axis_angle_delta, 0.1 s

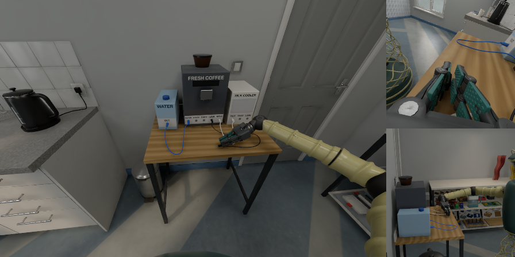R 713 -172 40, -25 88 -41, 96 27 0, 12. Camera 139 0 536, 82 0 -57, 1 -100 0

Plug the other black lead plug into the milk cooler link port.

position: 0.8 -1.4 3.7; rotation: 0.01 -0.10 -1.00 5.0; gripper: 0.0
